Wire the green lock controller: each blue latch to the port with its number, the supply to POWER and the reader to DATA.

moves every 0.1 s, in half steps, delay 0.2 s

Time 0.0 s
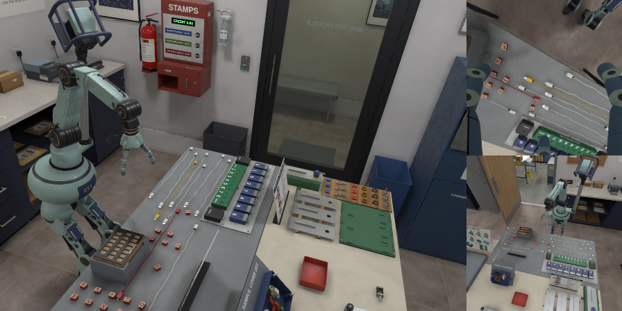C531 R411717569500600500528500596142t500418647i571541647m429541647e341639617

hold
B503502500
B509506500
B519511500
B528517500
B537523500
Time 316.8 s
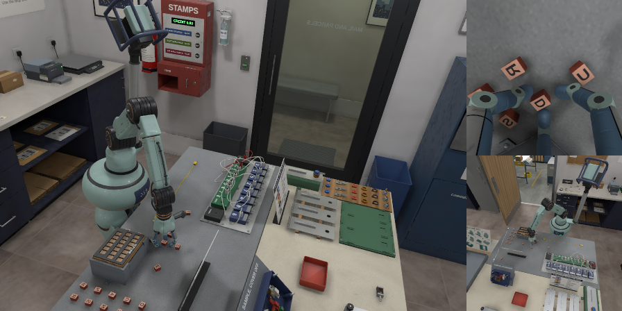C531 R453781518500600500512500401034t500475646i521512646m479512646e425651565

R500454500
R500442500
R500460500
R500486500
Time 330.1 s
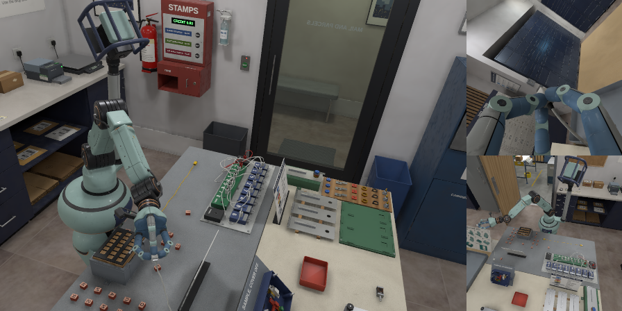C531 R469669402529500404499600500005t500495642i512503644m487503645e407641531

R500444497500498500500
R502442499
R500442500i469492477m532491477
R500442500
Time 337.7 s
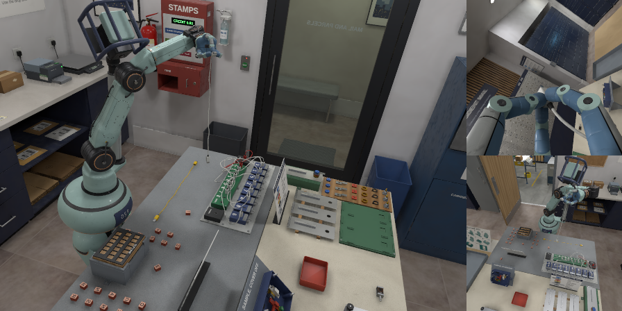C531 R491595585532500405500600500005t500495642i512503644m487504645e407631598

B497509500
B497513500
B496516500
B495519500
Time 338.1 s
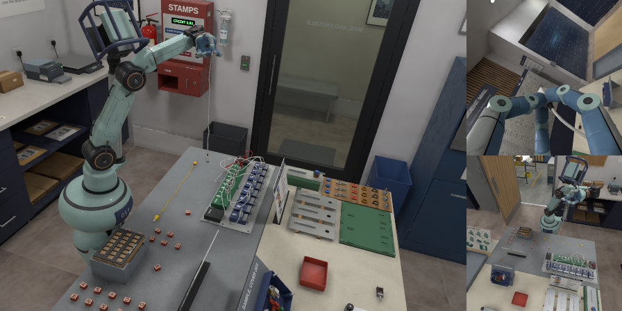C531 R491595589532500405500600500005t500495642i512503644m487504645e407631602

B494522500
B493524500
B492527500
B491529500
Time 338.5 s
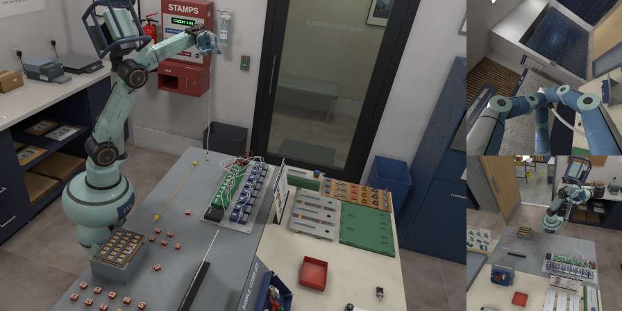C531 R491595599532500405500600500005t500495642i512503644m487504645e407631611

B491531500
B491533501
B490535501
B490537500
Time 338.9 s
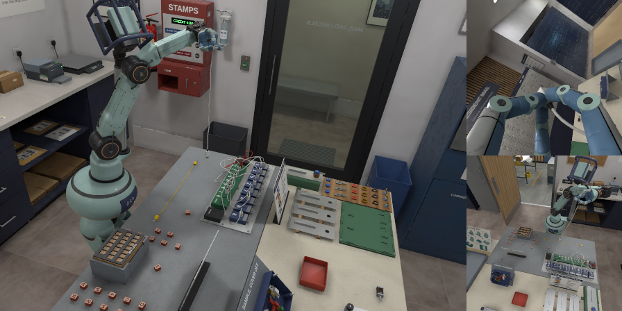C531 R491595613532500405500600500005t500495642i512503644m487504645e407631625

B489538500
B489539500
B489539500
B489539500
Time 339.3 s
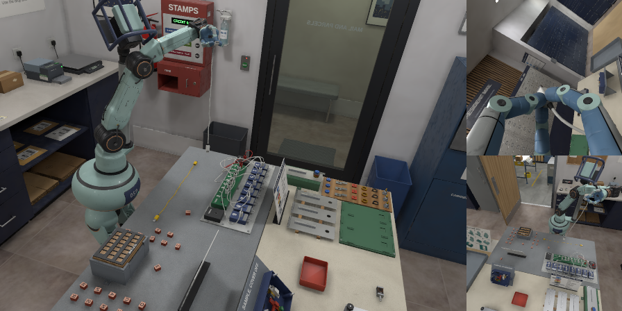C531 R491595630532500405500600500005t500495642i512503644m487504645e407631642

B489539500
B489539500
B489538500
Rt500501500 B489536501
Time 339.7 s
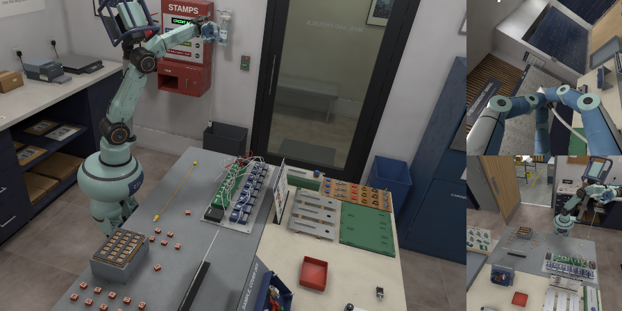C531 R491595648532500405500600500005t500495642i512503644m487504645e407631660

B490536501
B490535500
B491533500
B492530500
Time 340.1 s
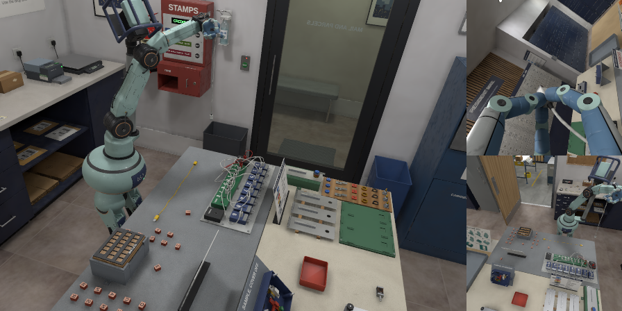C531 R491595664532500405500600500005t500494642i512503644m487503645e407631677

B492528500
B492525500
B493523500
B494521500
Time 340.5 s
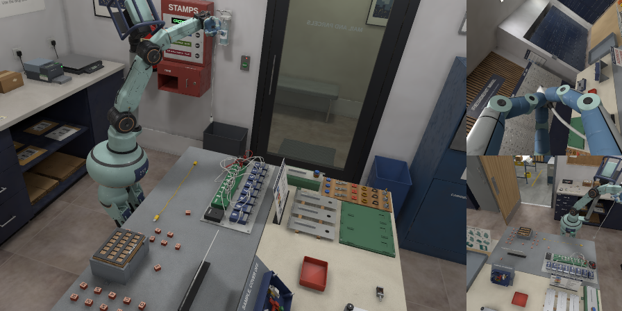C531 R491595677532500405500600500005t500494642i512503644m487503645e407631690

B495518500
B496514500
B497511500
B498508500
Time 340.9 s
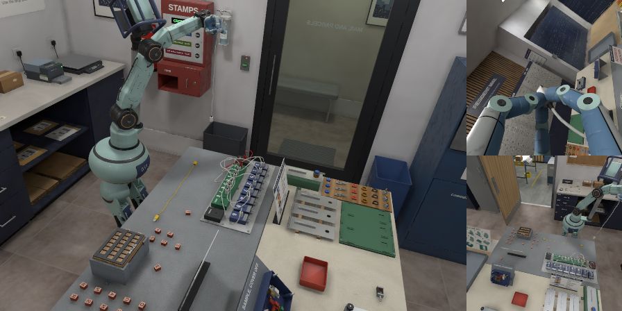C531 R491595686532500405500600500005t500494642i512503644m487503645e407631698

B499504500
hold
hold
hold
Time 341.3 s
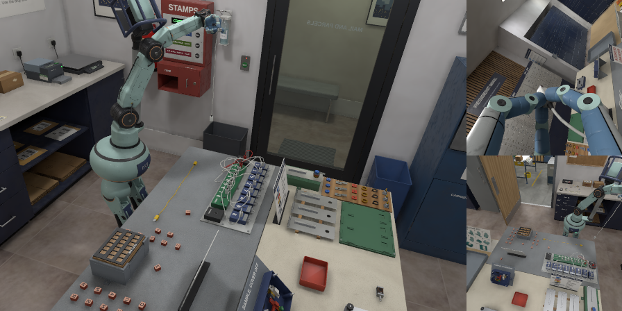C531 R491595688532500405500600500005t500494642i512503644m487503645e407631700

Ri467495477
hold
hold
hold
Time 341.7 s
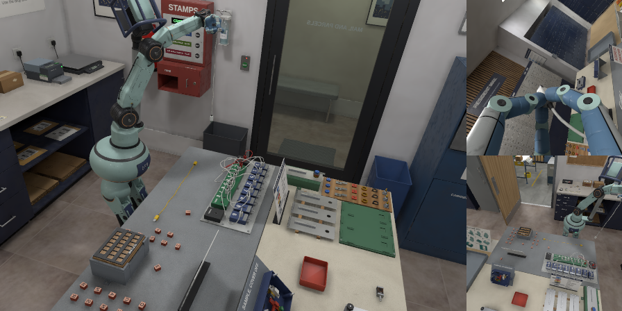C531 R491595688532500405500600500005t500494642i512503644m487503645e407631700

hold
Rm533494477
R500506500
R500514500
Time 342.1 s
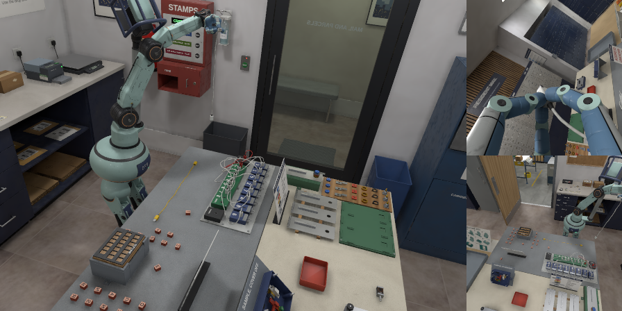C531 R491595688532500405500600500005t500494642i512503644m487504645e407631700

R500522503
R500530503
R500538503
R500546503
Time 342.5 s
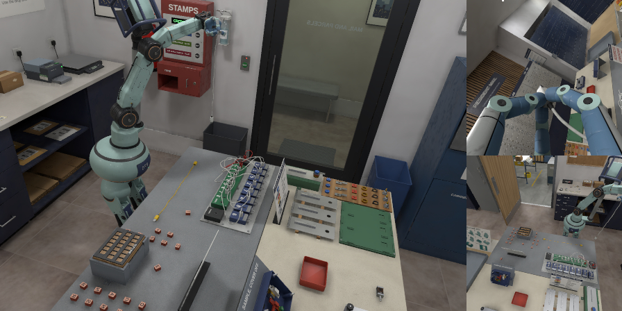C531 R491600688533500405500600499005t500494642i512503644m487504645e405630699

R500554503
R501562504
R501568504
R499576506
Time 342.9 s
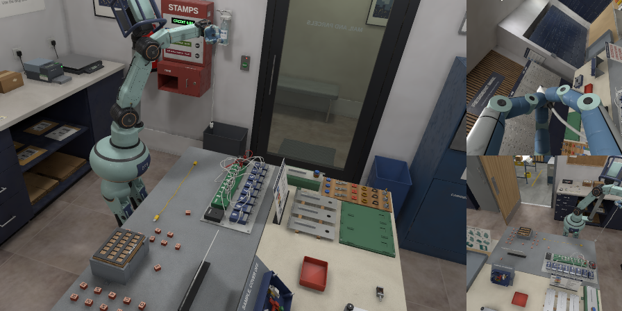C531 R491611689533499405500600499005t500494642i512503644m487504645e403628697

R498586504
R500592503504502502500
R499592498
R499592496504502502500
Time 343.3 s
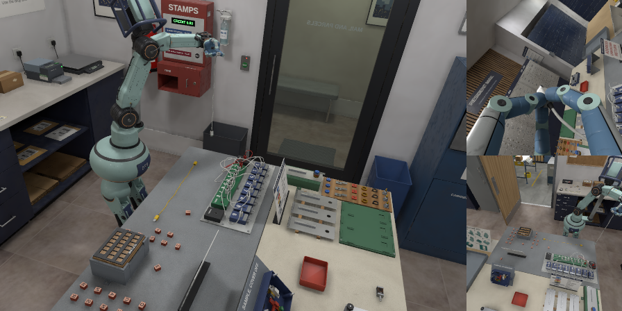C531 R491630690532500405500600500005t500494642i512503644m487504645e402628696

R497590490507504502500
R496584483510504502500
R497580474510504502500
R495578465511506504500
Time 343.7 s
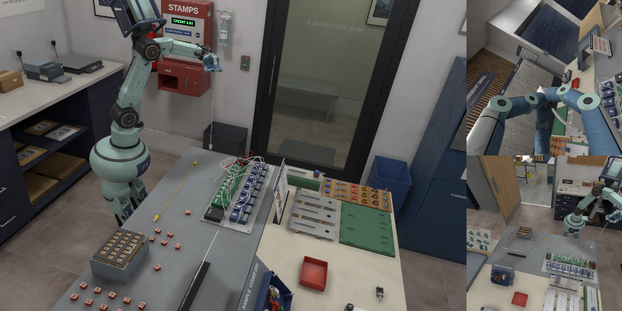C531 R491649687530504405499600503005t500494642i512503644m487504645e404629696

R494574458511506504500
R496566451513506503500
R495562444514506504500
R496558439515508506500
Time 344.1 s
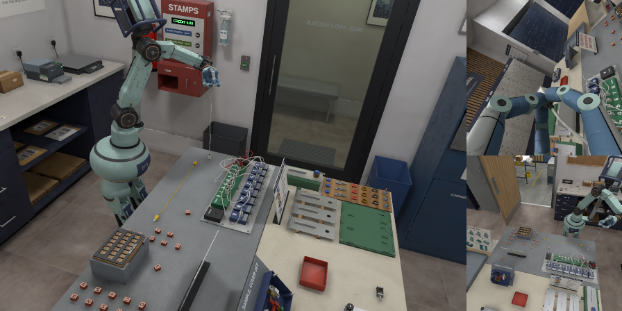C531 R489666678526511404497599511005t500494642i512503644m487504645e405629694

R497554430517508504500
R497548424515508503500
R496544420515508503500
R496542417515508503500
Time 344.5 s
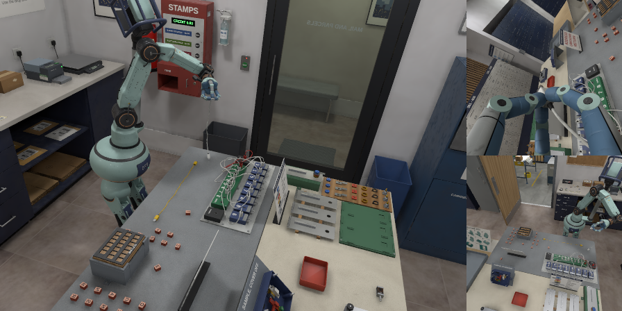C531 R488678663520522405496598522005t500494642i512503644m487504645e405628689

R498540416515508503500
R498540416515508503500
R498540416515508503500
R498542416517508502500
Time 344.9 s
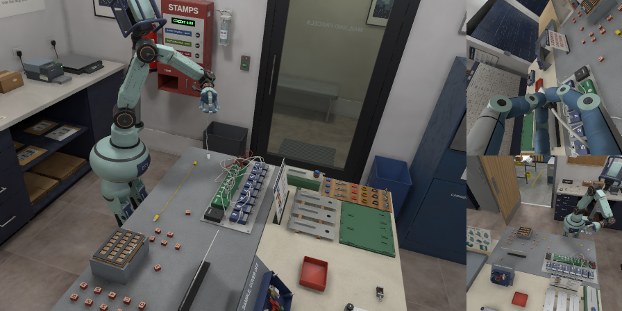C531 R488687645513533407495594533005t500494642i512503644m487504645e405627684

R500548412520506499500
R503554409524506498500
R516564419538508499500
R533574434553510498500
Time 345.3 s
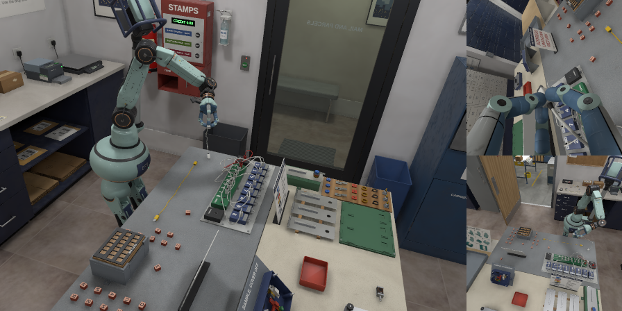C531 R487698626508547412498588547005t500494642i512503644m487504645e406628678

R539576444560510494500
R538572448565510493500
R536566452565512493500
R536566452566512492500
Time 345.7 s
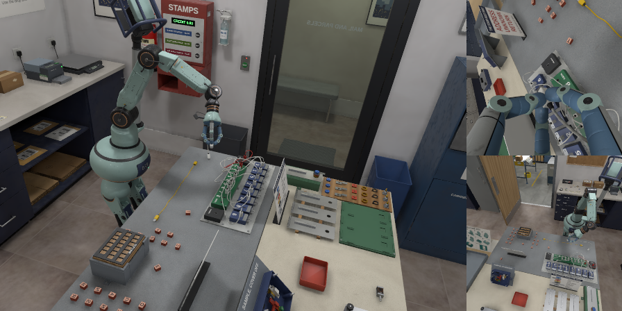C531 R495715614504579439505561579005t500494642i512503644m487504645e414632669

R536566452565512493500
R536566452565512493500
R534570454565510493500
R534570454563510492500m534494477
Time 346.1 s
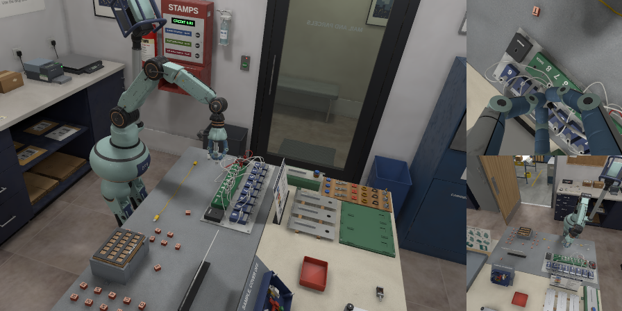C531 R502730604504598483516517597005t500494642i512503644m487504645e426643653

R534570454560512494500
R532572458556510495500
R524578467547508495500
R516582476540508495500
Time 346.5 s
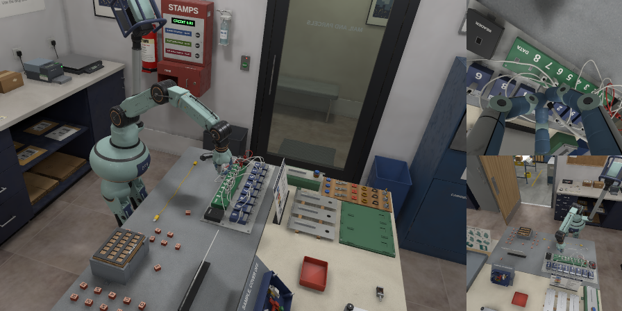C531 R509743596508597521523477595005t500494642i512503644m487504645e435660637

R508578488527506498500
R503570497514502499500
R501550502
R498532501
